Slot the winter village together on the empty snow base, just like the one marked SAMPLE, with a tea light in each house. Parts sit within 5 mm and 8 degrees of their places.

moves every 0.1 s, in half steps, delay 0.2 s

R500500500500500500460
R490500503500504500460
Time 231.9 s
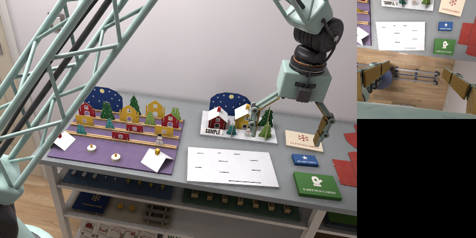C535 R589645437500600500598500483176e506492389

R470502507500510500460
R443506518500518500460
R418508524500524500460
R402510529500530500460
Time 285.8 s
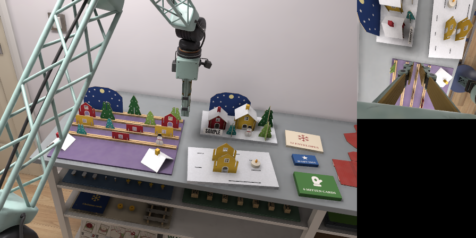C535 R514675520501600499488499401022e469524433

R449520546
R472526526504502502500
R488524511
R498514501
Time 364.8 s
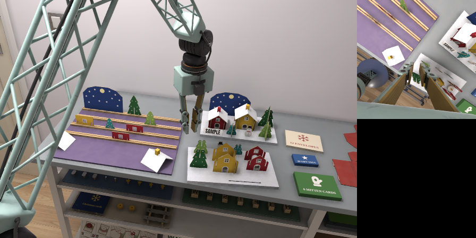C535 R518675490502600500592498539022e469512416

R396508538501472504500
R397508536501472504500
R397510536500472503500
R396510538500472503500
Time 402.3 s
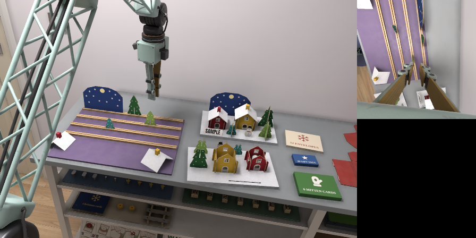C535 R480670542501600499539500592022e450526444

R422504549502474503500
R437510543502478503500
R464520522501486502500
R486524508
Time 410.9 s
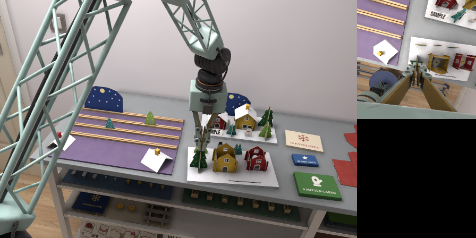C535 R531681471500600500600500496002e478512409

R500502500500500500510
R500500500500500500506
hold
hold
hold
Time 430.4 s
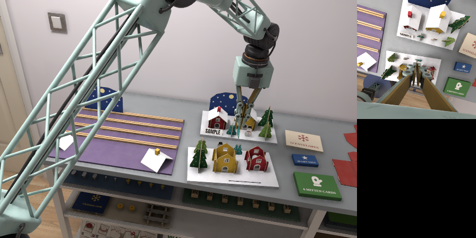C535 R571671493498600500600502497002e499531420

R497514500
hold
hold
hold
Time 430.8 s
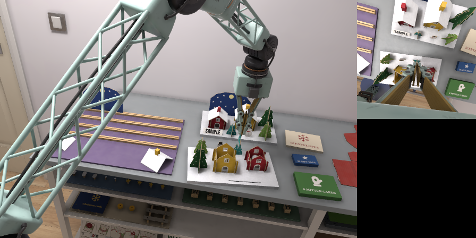C535 R571677493500600500600500496002e500533421

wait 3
R500504503
R500508503
R500514503
R500516500
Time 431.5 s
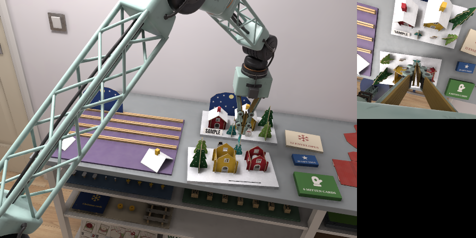C535 R571677493500600500600500496002e500533421

R500520500
R500524500
R500526500
R500524500
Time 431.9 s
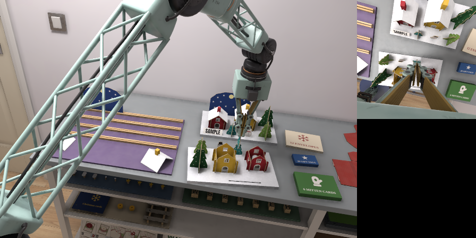C535 R571680493500600500600500496002e501534422

R500522500
R500520500
R500520500
R500518500
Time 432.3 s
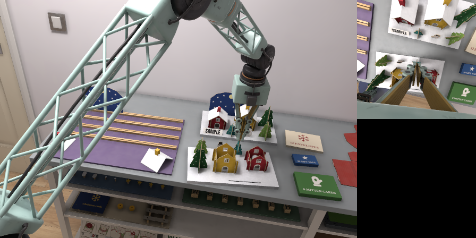C535 R571686493500600500600500496002e502537424

R501518502
R500518500
R500516500
R500512500
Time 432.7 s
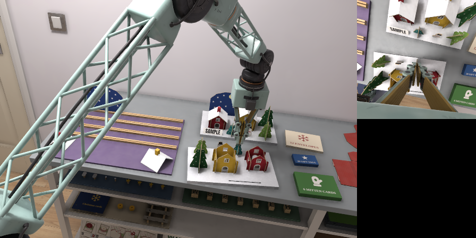C535 R571690494500600500600500496002e503538425

hold
hold
R500502500500500500510
R500500500500500500506
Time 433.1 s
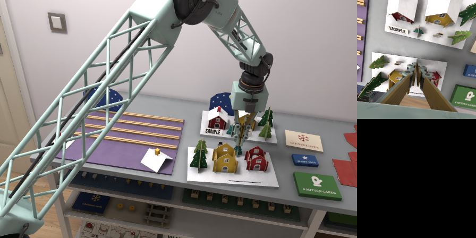C535 R571692493500600500600500496002e504539425

hold
hold
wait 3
R500482500
R497460500
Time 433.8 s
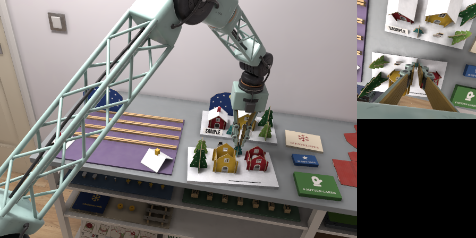C535 R571692493500600500600500496012e504539425

R486432498500502500500
R472420496500506500524
R446424491500512500500
R420446483498518501500
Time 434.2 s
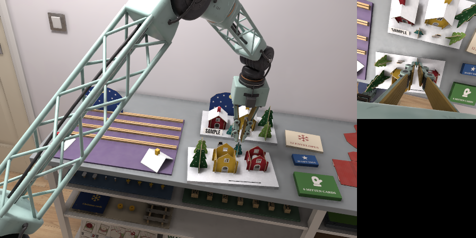C535 R570684493500600500600500496012e501535423

R401474482498522501500
R396492481498524501500
R392502479498524504500
R392502479498522504500
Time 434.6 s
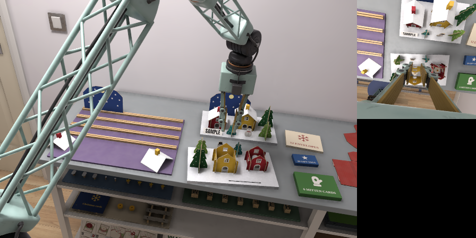C535 R555672491501600501599499484036e488522417

R392500479498522504500
R390502481498524504500
R392502479498524504500
R393502481498524504500
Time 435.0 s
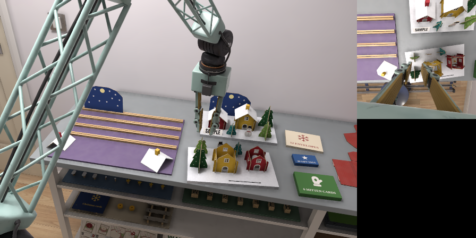C535 R532673486502600501594499467036e475513413

R393502481498524504500
R394506480498522504500
R400518480499522506500
R412536484499520506500
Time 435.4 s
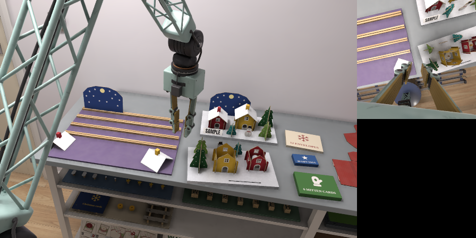C535 R509673482502600501587499450036e462506410

R440554490498512504500
R469562496498506504500
R489552498
R499536498
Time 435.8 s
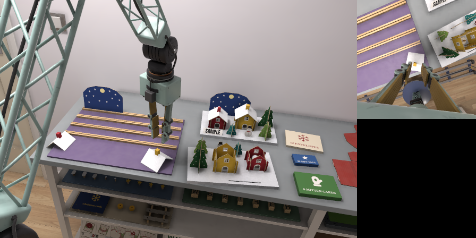C535 R491680479502600500579499439036e455504412

R500516497
hold
hold
hold
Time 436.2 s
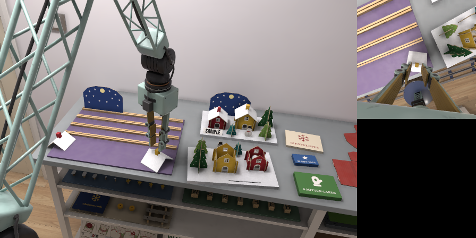C535 R490688479500600500579500438036e457508417

hold
hold
hold
R500516500
R500530500
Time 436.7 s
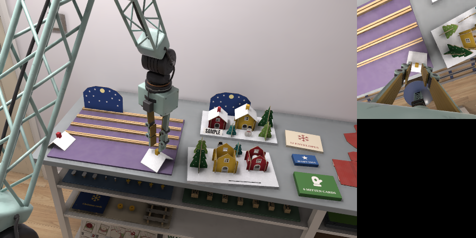C535 R490688479500600500579500438036e458508417

R502536499
R502528499
R500516500
hold
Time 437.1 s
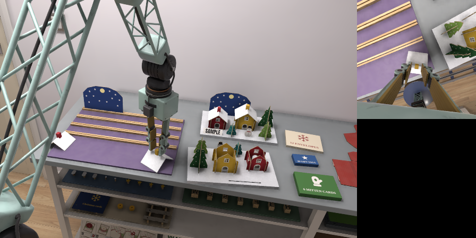C535 R490694478500600500579500438036e459511420

hold
R501500502502500499464
hold
hold
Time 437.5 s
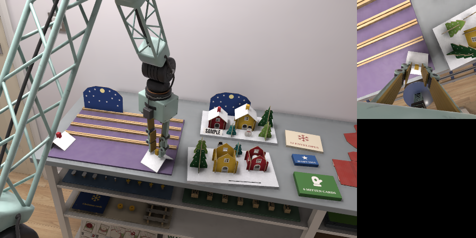C535 R490695478500600500579500438036e460512421

hold
hold
hold
hold
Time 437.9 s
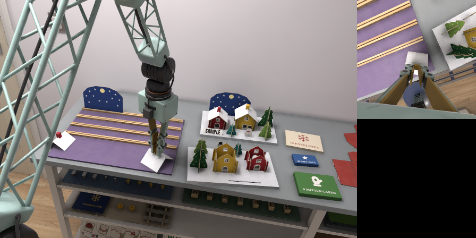C535 R490695478500600500579500438013e460511421

hold
R500482500
R500458500
R503426500500502500500
R510410500498504501500
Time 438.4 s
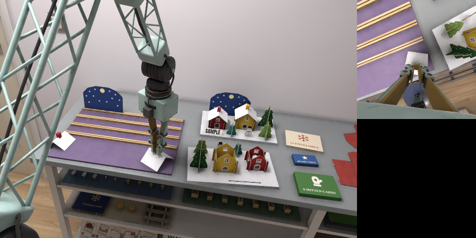C535 R490692479501600500579500438013e459511420

R525400496498510501500
R545406496498518501500
R569424495498528501500
R586446495498536501500
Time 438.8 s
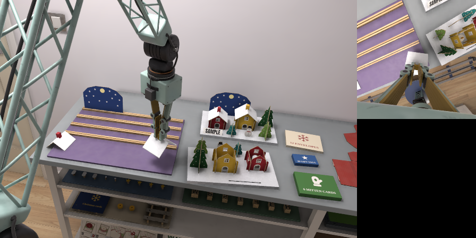C535 R494673478501600501575500434013e455503409

R595462493498540501500
R598466494499540498500
R598468494498540497500
R597468492498538497500
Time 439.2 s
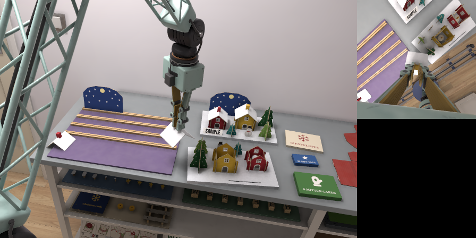C535 R512662477499600501556501417013e460501402

R598470494499538496500
R598470494500540497500
R597470492500540497500
R597476492499538496500
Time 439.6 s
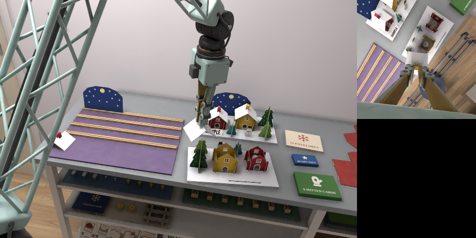C535 R532655476499600500530501405013e469503401

R588506494499536496500
R575538496498530497500
R550568497500520497500
R524584499500510497500
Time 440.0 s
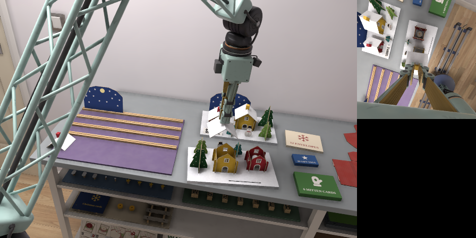C535 R551652474499600500503500400013e478508401

R509588498501504494500
R503580500
R499558498
R497536500502500499500
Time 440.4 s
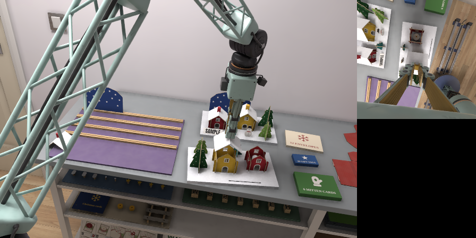C535 R556669474500600499496499400013e487515406

R499518498
hold
R500500500
hold
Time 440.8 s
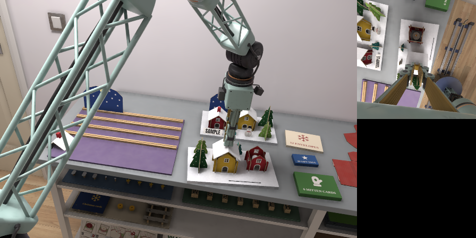C535 R556676474500600500496500400013e489518409

hold
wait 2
R502506499
R502510499
R503512500
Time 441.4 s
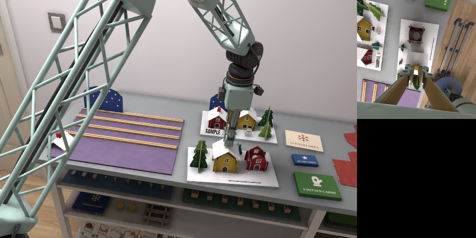C535 R556676474500600500496500400013e490518409

R500510500
R500510500
R500510500
R500510500
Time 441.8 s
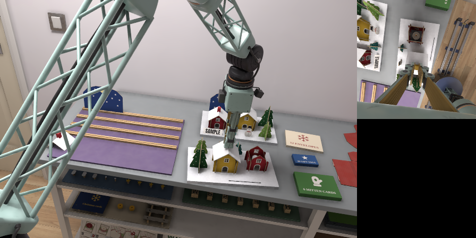C535 R556678474500600500496500400013e491519410

R500510500
hold
hold
R500504500500500500517
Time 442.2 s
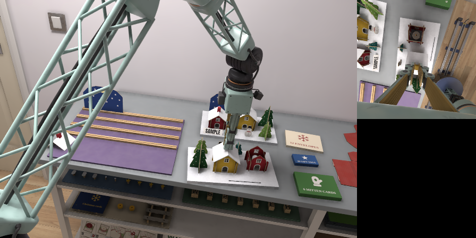C535 R556680474500600500496500400013e491520410

hold
hold
hold
hold
hold
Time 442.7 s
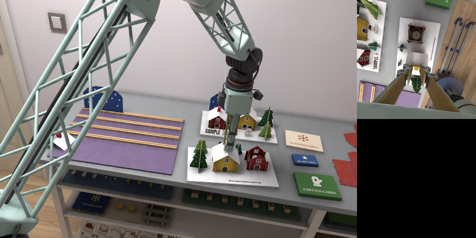C535 R556680474500600500496500400030e491520411

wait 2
R499480498
R496458501
R478434504
R456432508500502500506
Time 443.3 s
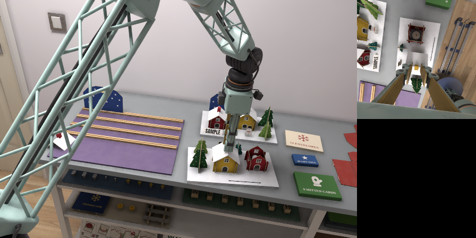C535 R556679474500600500496500400030e491519410

R423456511499504498500
R399488516499504498500
R389510519499504498500
R388512517498504501500
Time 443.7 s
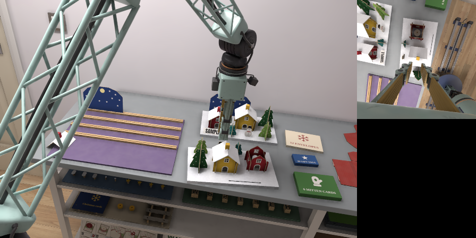C535 R547667475501600501495501400036e481511406

R386512519498506501500
R386514519498506501500
R386514519500504500500
R388514517501504502500
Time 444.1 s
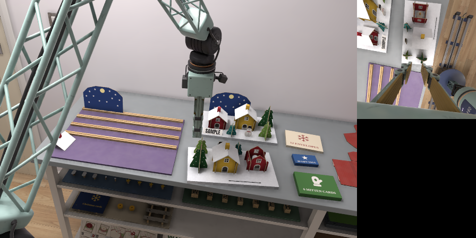C535 R523669479504600500491500400036e468507408

R388514517500504503500
R388512517500506503500
R388512517500506503500
R388512517500504503500
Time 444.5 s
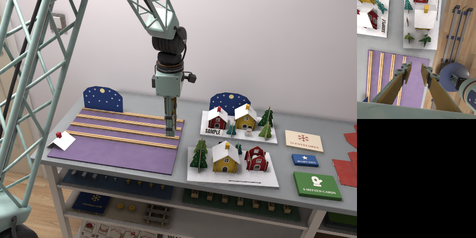C535 R499672482506600499487500401036e455504410

R386514519500504503500
R387514520500504503500
R388514517500506503500
R388514517500506503500
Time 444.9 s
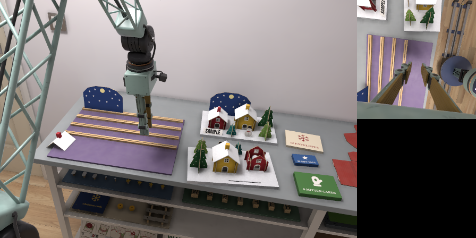C535 R476675486507600499484500401036e443502413

R386514519501504502500
R386514519501504502500
R388514517500506503500
R388514517
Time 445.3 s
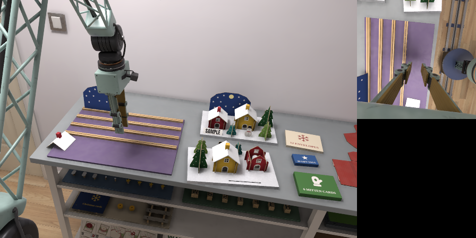C535 R452677490509600498480500402036e431503417

R386514519501504504500
R386514519500506503500
R386514519500506503500
R386516519500504503500
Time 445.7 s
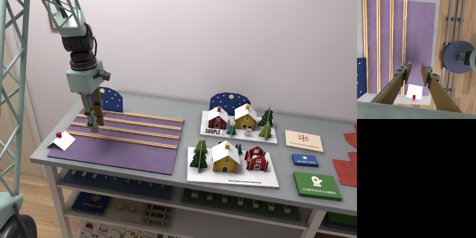C535 R428680494510600498476500403036e418504421

R388514517501504502500
R392514519500504503500
R403518518501504504500
R422522514501504504500
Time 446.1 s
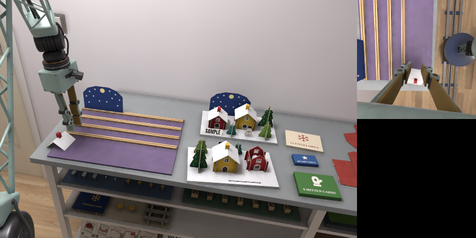C535 R404683497511599497472500404036e404508425

R453526508
R481526504
R498518501
R500506500
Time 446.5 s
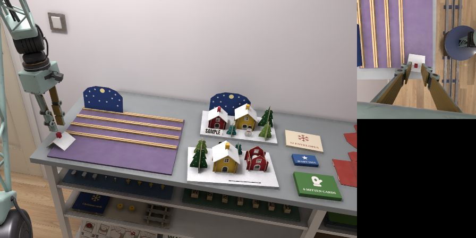C535 R388687500512599497470500405036e394512430

hold
hold
hold
hold
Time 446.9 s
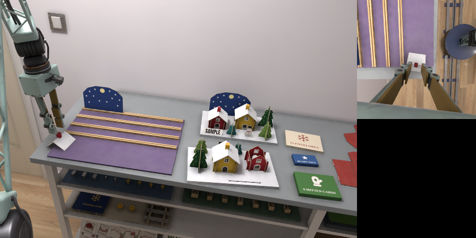C535 R387689500510599497470500405036e395513431

hold
R501510502
R500520503
R501530502
R502532499
